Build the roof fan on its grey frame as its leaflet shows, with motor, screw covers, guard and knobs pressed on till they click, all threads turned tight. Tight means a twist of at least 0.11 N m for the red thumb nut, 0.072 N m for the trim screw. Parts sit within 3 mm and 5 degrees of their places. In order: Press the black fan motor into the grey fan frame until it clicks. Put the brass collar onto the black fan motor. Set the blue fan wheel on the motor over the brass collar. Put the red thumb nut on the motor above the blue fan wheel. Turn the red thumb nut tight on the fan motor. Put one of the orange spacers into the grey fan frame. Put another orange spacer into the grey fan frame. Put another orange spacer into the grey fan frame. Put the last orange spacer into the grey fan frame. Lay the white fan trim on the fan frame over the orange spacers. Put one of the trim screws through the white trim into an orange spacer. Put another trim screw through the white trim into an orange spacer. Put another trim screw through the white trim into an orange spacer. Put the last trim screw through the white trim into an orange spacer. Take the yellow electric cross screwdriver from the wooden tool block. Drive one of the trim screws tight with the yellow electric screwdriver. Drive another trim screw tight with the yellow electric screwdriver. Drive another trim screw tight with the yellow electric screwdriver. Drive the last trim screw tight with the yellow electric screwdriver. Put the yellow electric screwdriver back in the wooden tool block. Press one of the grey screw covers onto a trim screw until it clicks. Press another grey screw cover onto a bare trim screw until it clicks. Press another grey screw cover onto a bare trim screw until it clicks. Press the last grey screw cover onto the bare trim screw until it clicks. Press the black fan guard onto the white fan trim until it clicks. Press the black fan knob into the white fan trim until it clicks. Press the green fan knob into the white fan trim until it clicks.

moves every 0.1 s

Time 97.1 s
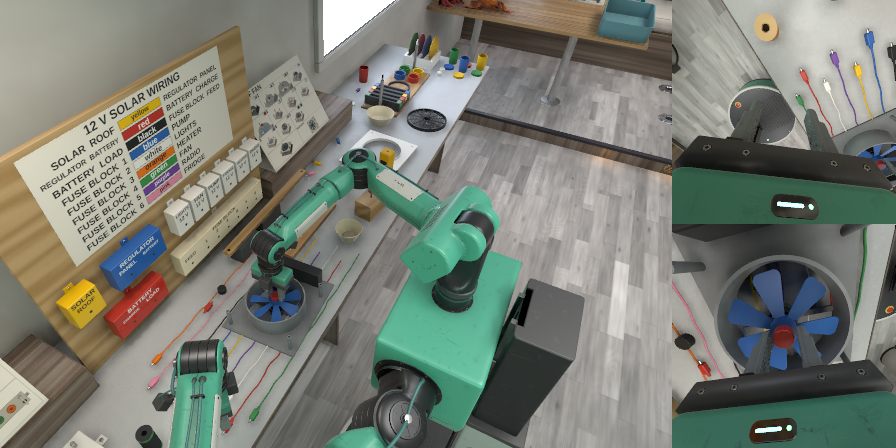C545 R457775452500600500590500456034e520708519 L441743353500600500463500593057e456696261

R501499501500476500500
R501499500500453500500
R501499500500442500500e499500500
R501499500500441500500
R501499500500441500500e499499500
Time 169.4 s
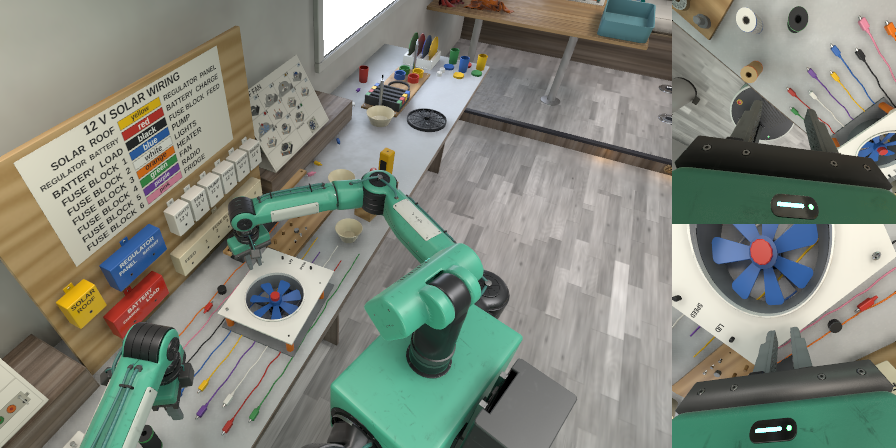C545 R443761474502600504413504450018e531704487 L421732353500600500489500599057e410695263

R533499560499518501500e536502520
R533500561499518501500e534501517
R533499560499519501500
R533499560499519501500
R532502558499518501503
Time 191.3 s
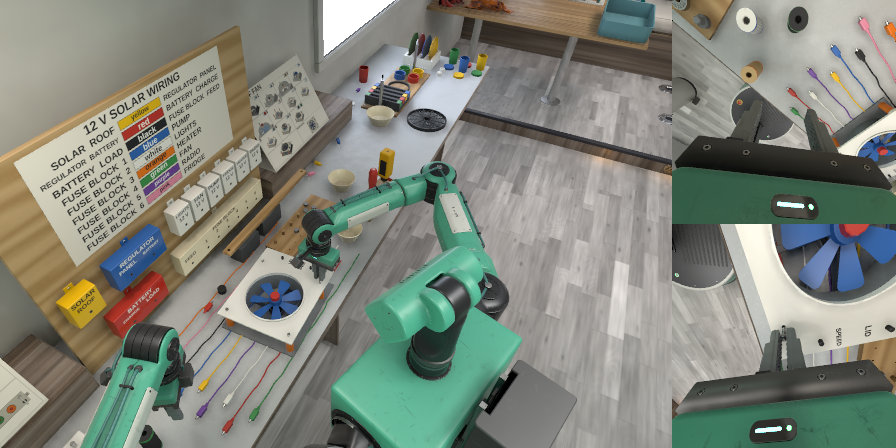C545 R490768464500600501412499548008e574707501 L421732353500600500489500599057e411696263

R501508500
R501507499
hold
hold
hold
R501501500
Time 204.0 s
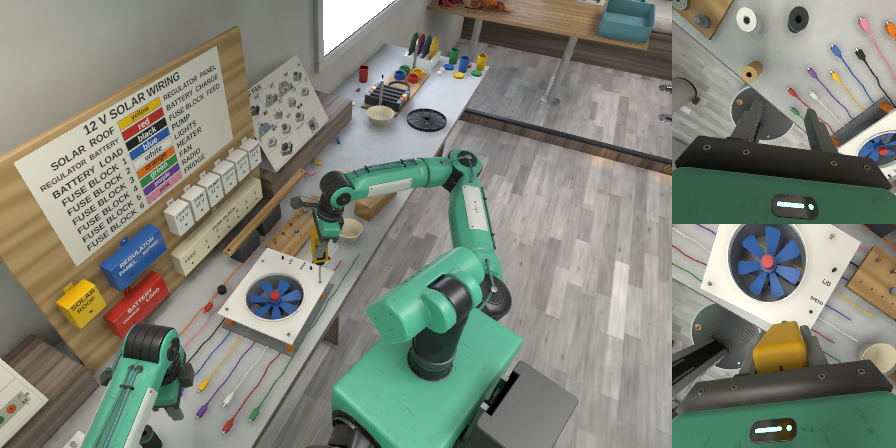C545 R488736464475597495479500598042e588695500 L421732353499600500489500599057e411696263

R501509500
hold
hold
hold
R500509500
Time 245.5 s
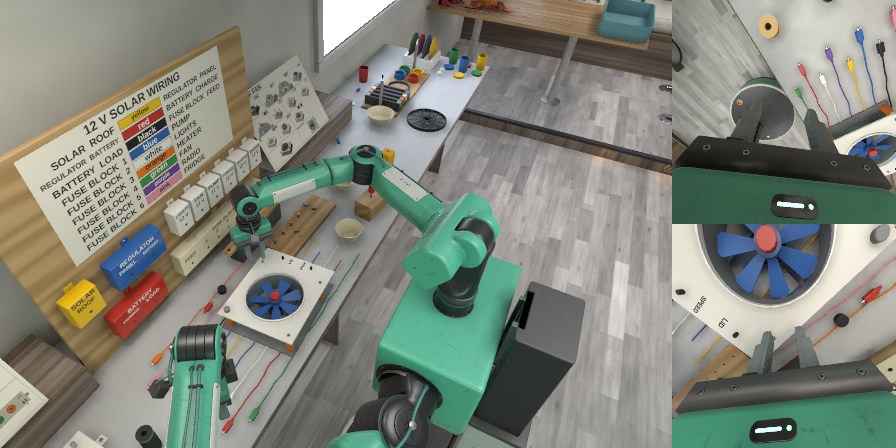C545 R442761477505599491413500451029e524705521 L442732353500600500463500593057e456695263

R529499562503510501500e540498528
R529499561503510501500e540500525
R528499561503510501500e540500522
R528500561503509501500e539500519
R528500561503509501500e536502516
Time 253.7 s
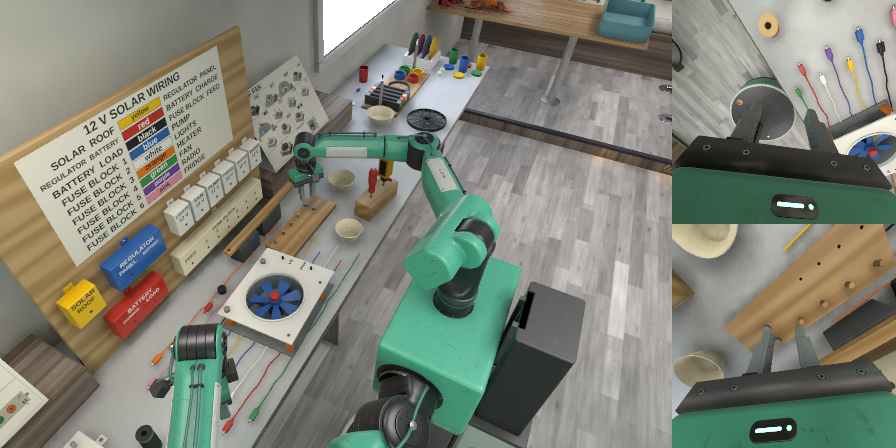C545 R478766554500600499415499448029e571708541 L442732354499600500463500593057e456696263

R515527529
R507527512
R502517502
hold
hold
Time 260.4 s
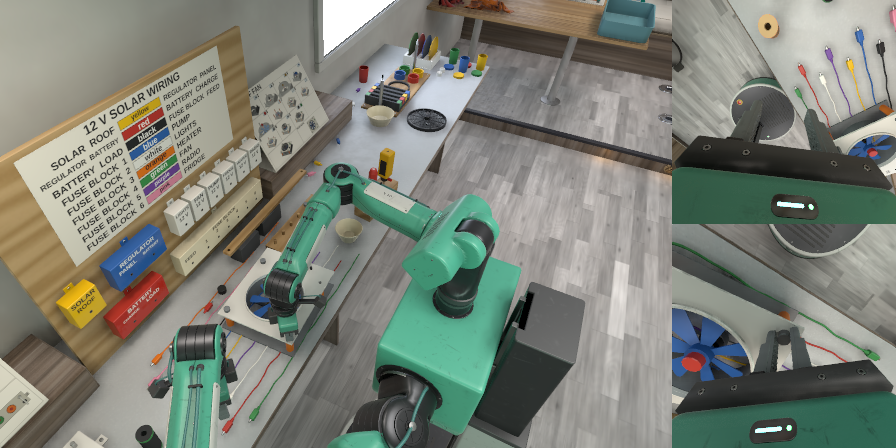C545 R469774419500600500520500402017e506709503 L442732353500600500463500593057e456696264

hold
R501497500500500500512
hold
hold
hold
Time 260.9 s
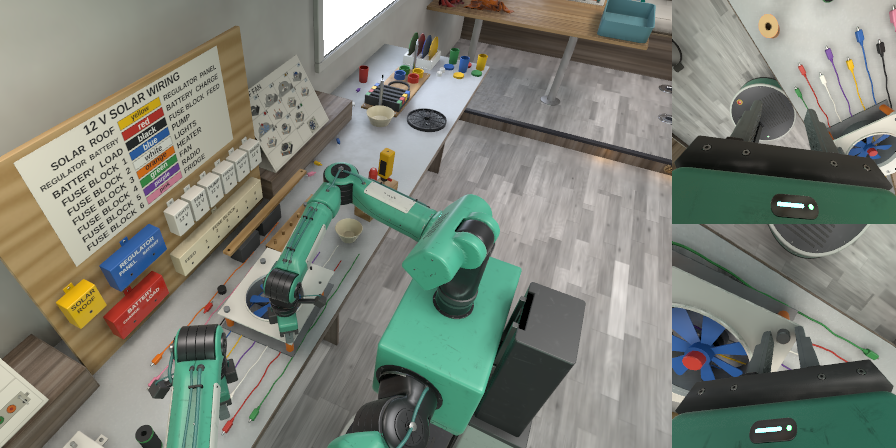C545 R469773419500600500520500402029e506709503 L442732353499600500463500593057e456695263

R501497501
R501483501
R501470504500501501500
R502470521500507501500
R503480542500513500500e526487529
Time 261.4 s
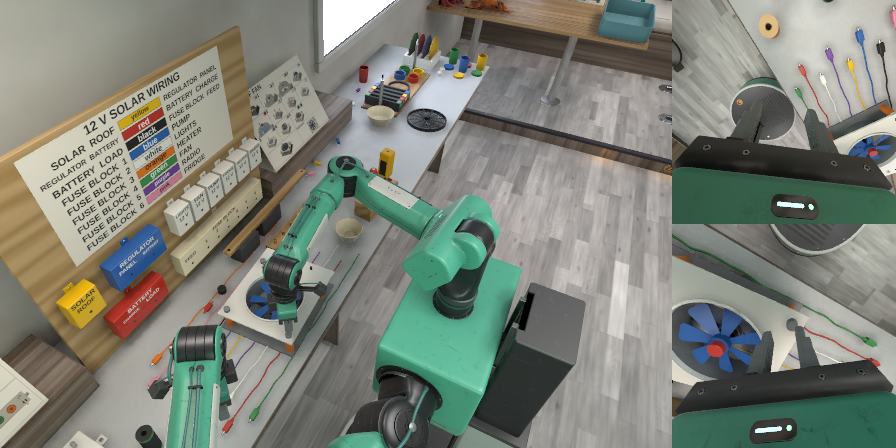C545 R469763424499600500514500401029e509704505 L442732353500600500463500593057e456695264

R503490559500518500500
R503496566500519500500
R503499568500520500500
R502499567500521500500e544502533
R503500567500521500500e544501529
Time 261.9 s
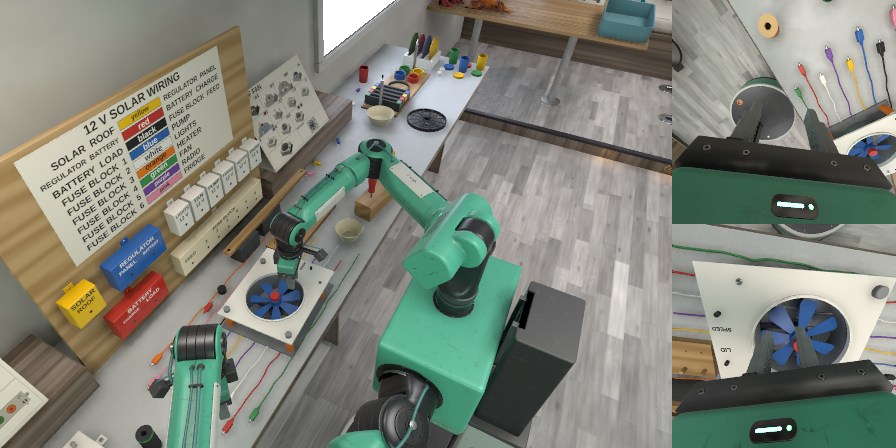C545 R470762458500600499478499402029e531703525 L442732353500600500463500593057e456695263

R503499568500520500500e543502525
R503499569501520500500e541501521
R503500568501521500500
R502499567501521500500
R502499568500520500500
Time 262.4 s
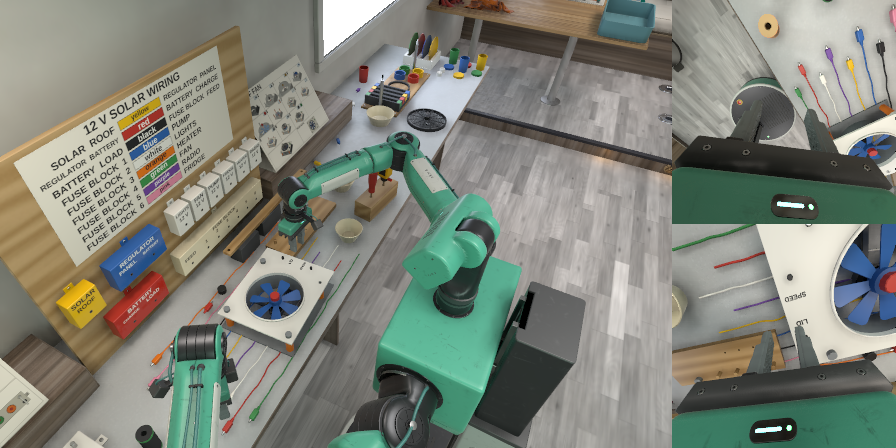C545 R472762494500600500444500417029e553705536 L442732353499600500463500593057e456695263

R502499568500520500500e527503509
R503499568501521500500e524501507
R502499567501521500500e519501505
R502499567501520500500e512501503
R502499567501520500500e509501502
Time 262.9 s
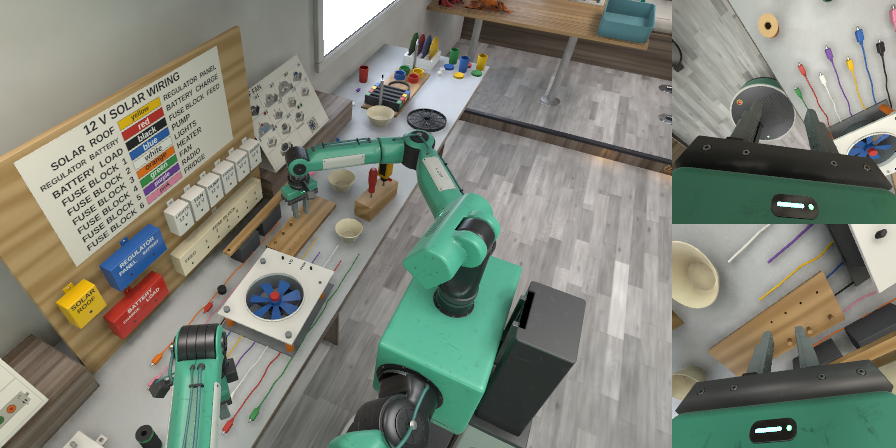C545 R473762530500600500418500443029e565706540 L442732354499600500463500593057e456695263

R502499567501520500500e505502501
R502499568501521500500e498503500
R502502566501520500500e493503499
R502515557500517500500e490507498
R501529545500514501500e488511498
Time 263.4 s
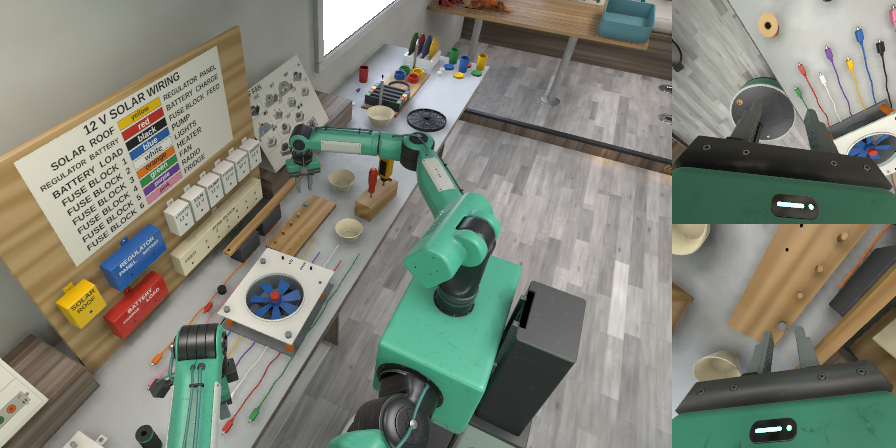C545 R474764561500600499404500472029e565707540 L442732354499600500463500593057e456695263

R501534526501509501500
R500530509
R500518499501500500500
R499506498
hold
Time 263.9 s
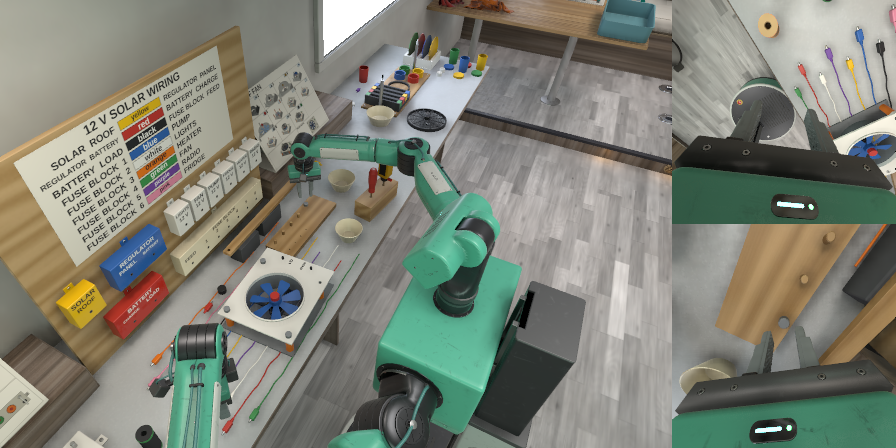C545 R474776568500600500402500480029e563712540 L442732354499600500463500593057e456695263

hold
R501512499
R501524499
R501528499
R501523500
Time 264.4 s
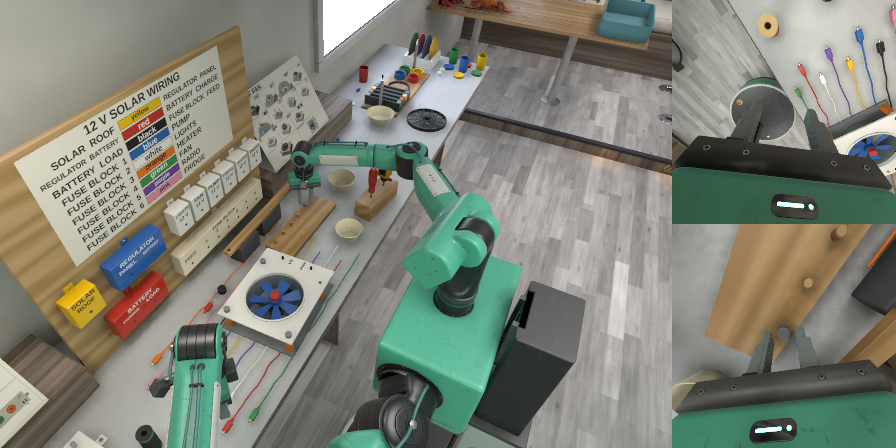C545 R474785568500600500402500480029e562715539 L442732354499600500463500593057e456695263

R501514499
R501504499
hold
R501498499500500500471
hold
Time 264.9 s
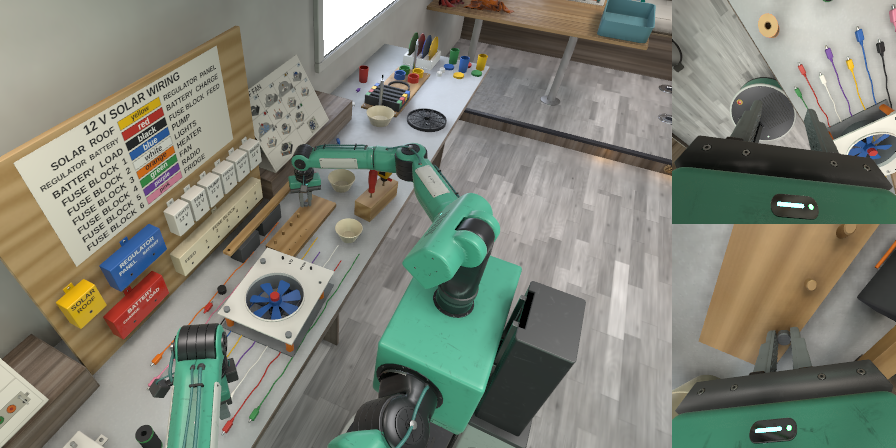C545 R475788567500600500402500480017e562717539 L442732354499600500463500593057e456695263

hold
hold
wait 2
R501482500
R501465498e501483501
R503451489500497500500
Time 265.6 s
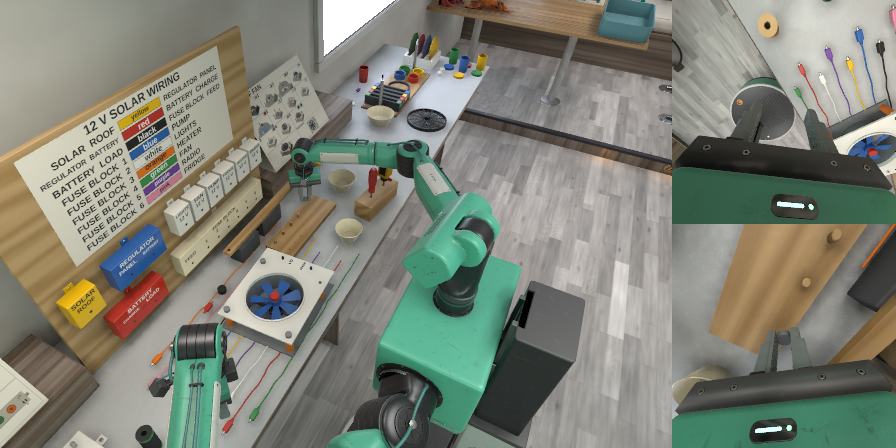C545 R475779567500600500402500480017e563714540 L442732354499600500463500593057e456695263

R506450476500494500500
R509463457500490500500
R511480442500486500500
R512491434500484500500e513495502
R513494433499484499500e508495501
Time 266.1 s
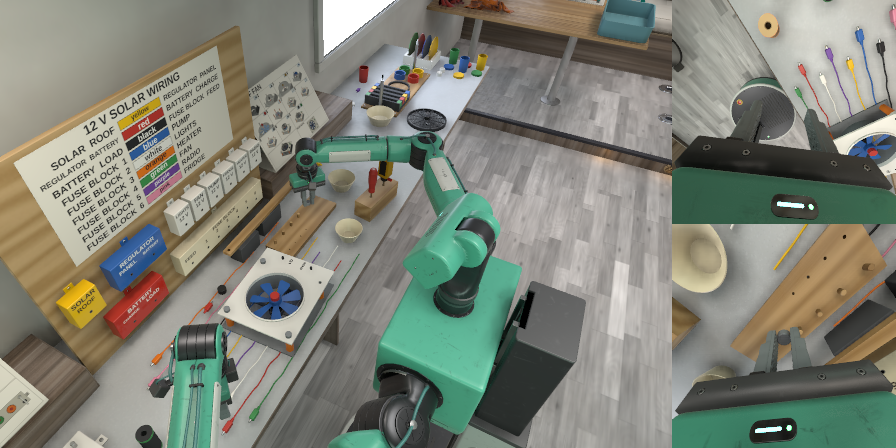C545 R479765541499600501409500459017e572708541 L442732354500600500463500593057e456695263

R513495432499484499500e502496500
R513495432499484499500
R513494432499484500500
R513494432499484500500
R513495432499484500500e484496497
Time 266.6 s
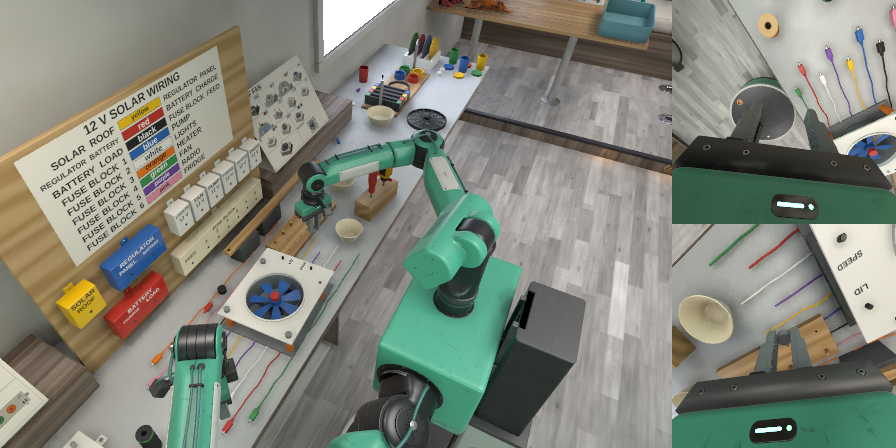C545 R485762506499600501424500435017e572706541 L442732354499600500463500593057e456695263

R513496432499483499500e479493496
R513495432499483499500
R513495432499484500500
R512496434499485500500
R512499439499485500500
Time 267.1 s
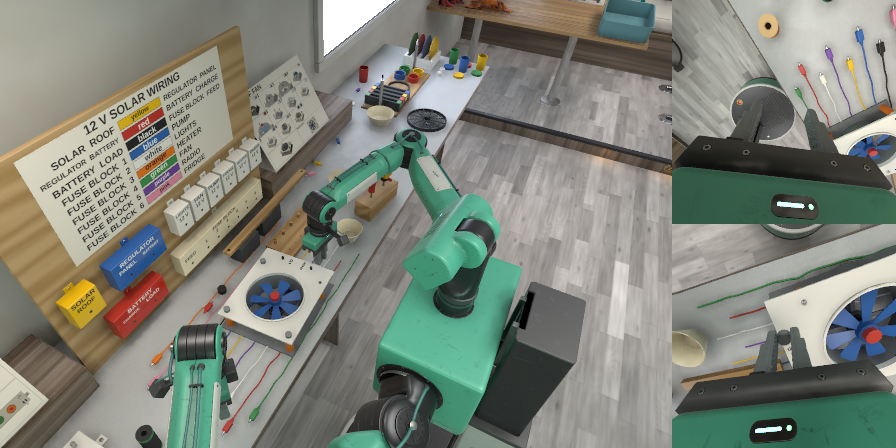C545 R490760472500600501446500416017e558703538 L442732353499600500463500593057e456695263

R508509457499489500500
R505518477e483505494
R503516492e493506498
R502506498500499500500
hold
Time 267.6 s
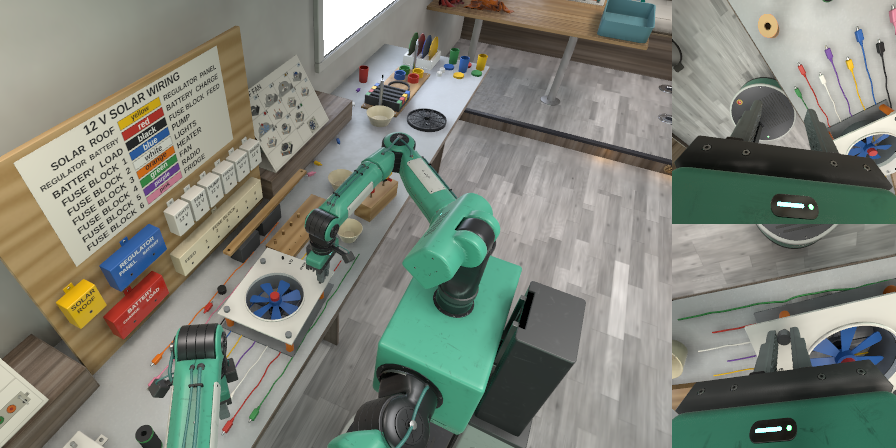C545 R492766463500600500453500412017e550705535 L442732354499600500463500593057e456695263

R501499500
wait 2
R501499501
R500500501
R500500501
hold
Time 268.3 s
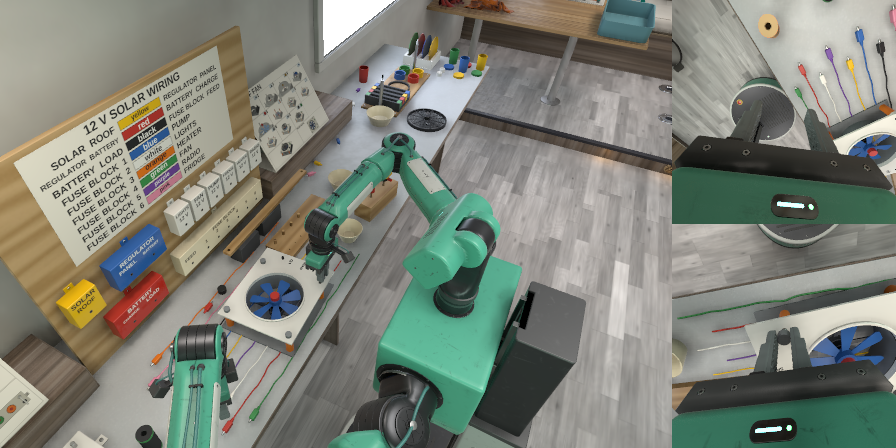C545 R492766463500600500453500412017e549705535 L442732353500600500463500593057e456695263

hold
R498510502
R495520504
R497522504
R499515502
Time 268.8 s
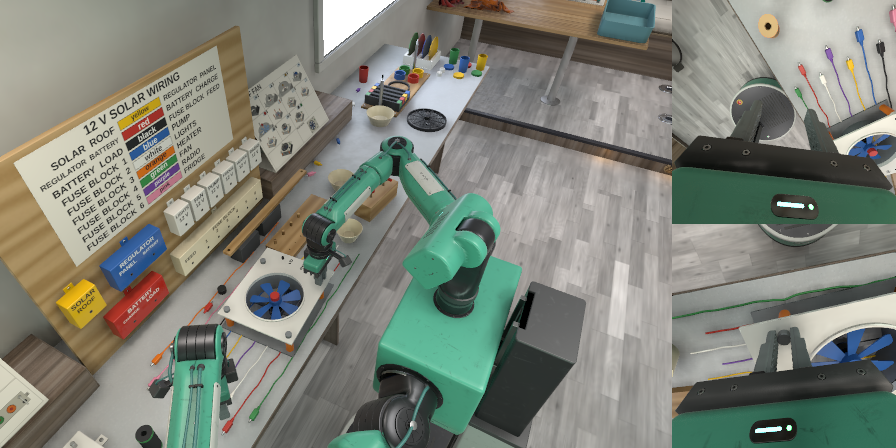C545 R490771464500600500453501412017e549708535 L442732353499600500463500593057e456695263

R501512500
R501510500
R501510501
hold
hold
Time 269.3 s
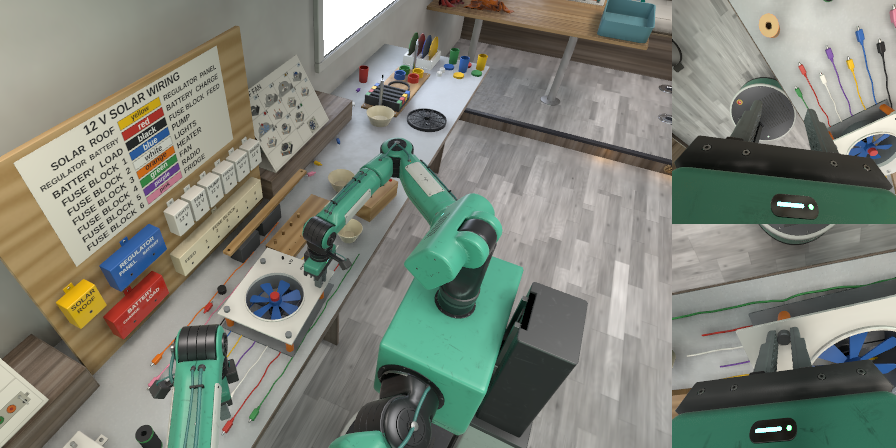C545 R490774464499600501453500412017e549710535 L442732353499600500463500593057e456695263

hold
R501504501
R501499501
R501498501
hold
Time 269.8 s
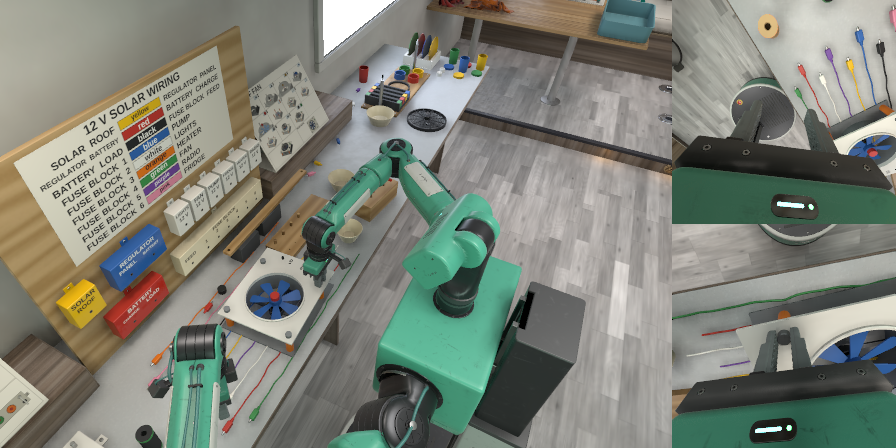C545 R490774464500600500453500412017e549710535 L442732354500600500463500593057e456695263

R502497500
R502498500
hold
hold
R501490500
R502482500e501488500
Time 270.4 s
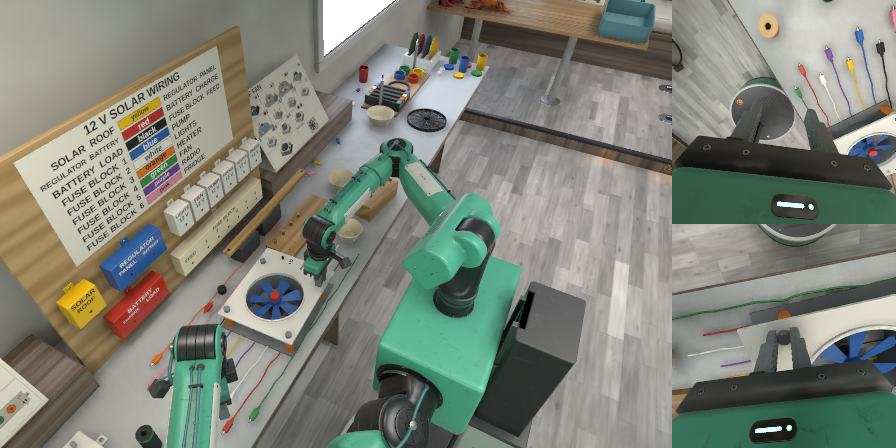C545 R490772464500600500453500412017e549709535 L442732353500600500463500593057e456695263

R504480497
R506484494
R504491495
hold
hold
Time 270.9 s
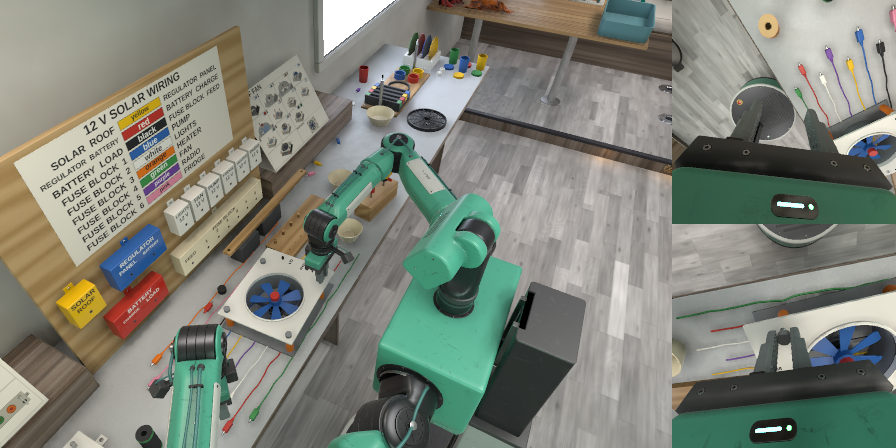C545 R491766463500600500453500412017e549705535 L442732353499600500463500593057e456695263

hold
R499510503
R497520506
R498522505
R499515502
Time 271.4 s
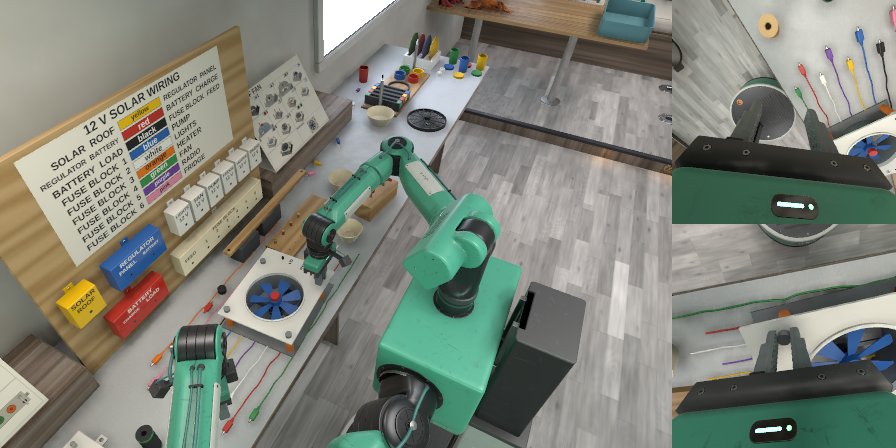C545 R490772464500600500453500412017e549708535 L442732353500600500463500593057e456695263

R501507500
hold
R501501501
hold
R501501501500500500510
R501501501500500500508
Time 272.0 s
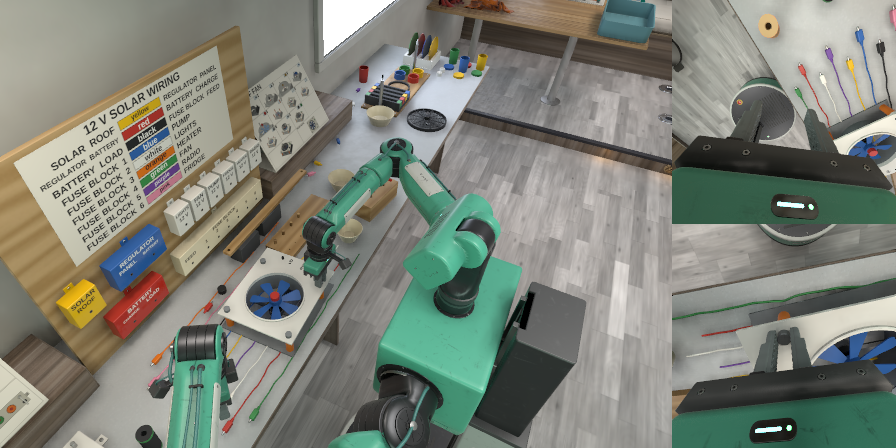C545 R490774464500600500453500412023e549709535 L442732353499600500463500593057e456695263

hold
hold
R501499500
R501493500
R501487501500500500475
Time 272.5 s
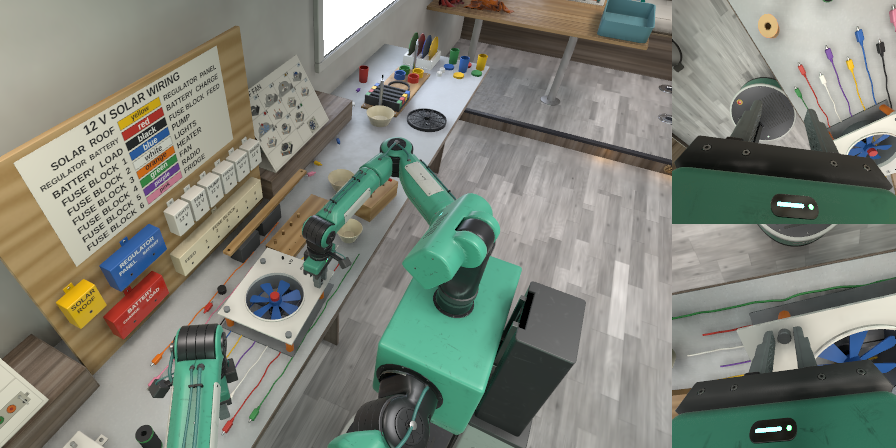C545 R490773464500600500453500412018e549709535 L442732353500600500463500593057e456695263

R501488501
hold
hold
R501501500
R501504500
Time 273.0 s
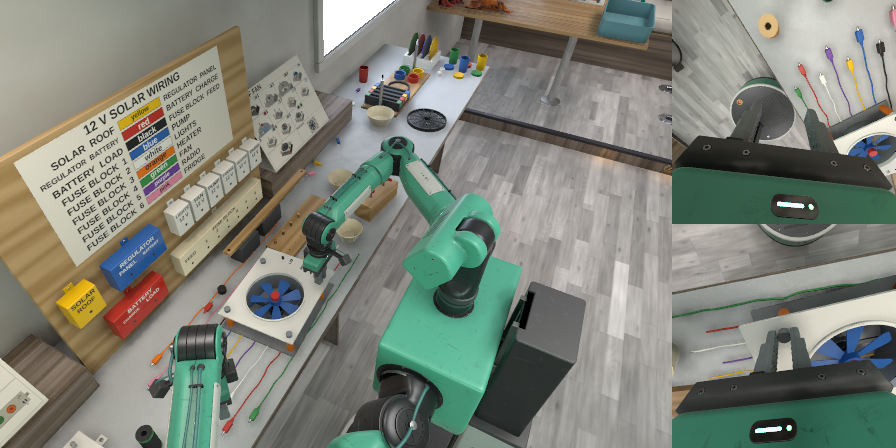C545 R490771465500600500453500412017e549708535 L442732353499600500463500593057e456695263

R501507499
R501509499
R501509500
R501508500
hold
